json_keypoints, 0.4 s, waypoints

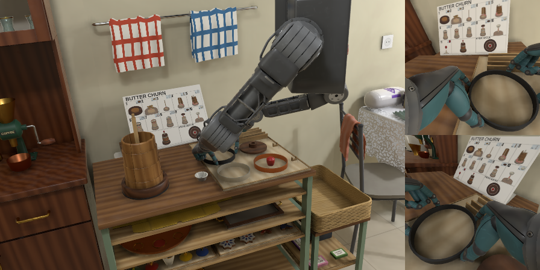R 398 -299 25, 16 39 -91, 92 -39 0, 56, tips 14 -1 124, 14 96 125, 6 44 74, -10 41 66. L 456 -173 24, -16 -39 -91, -92 39 0, 56, tips 12 2 124, 14 -96 125, 6 -43 74, -10 -40 66. Base. Camera -45 1188 749, 33 -86 -38, -94 -32 -8
{"right": {"points": [378.8, -345.1, 134.0, 362.9, -283.8, 25.2, 433.2, -313.9, 24.8], "thumb": [13.7, -1.2, 124.2], "index": [14.5, 96.3, 125.1], "middle": [6.3, 43.9, 73.8], "ring": [-10.0, 40.6, 66.4]}, "left": {"points": [474.9, -127.1, 133.1, 420.3, -158.4, 24.0, 490.7, -188.4, 24.3], "thumb": [12.2, 1.9, 123.9], "index": [14.3, -96.0, 124.9], "middle": [6.0, -43.1, 74.1], "ring": [-9.8, -40.2, 66.0]}, "base": [0.0, 0.0, 0.000]}

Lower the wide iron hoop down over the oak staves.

{"right": {"points": [381.6, -336.2, 134.0, 371.6, -277.2, 25.3, 430.0, -302.1, 24.9], "thumb": [17.7, 0.6, 124.8], "index": [16.4, 91.2, 126.2], "middle": [6.3, 43.9, 73.7], "ring": [-10.0, 40.6, 66.5]}, "left": {"points": [470.6, -136.7, 132.0, 421.2, -170.5, 23.2, 480.0, -195.7, 23.1], "thumb": [15.9, -1.2, 125.2], "index": [15.3, -91.9, 126.1], "middle": [6.0, -43.1, 73.9], "ring": [-9.8, -40.2, 66.1]}, "base": [-0.2, 0.0, 0.000]}
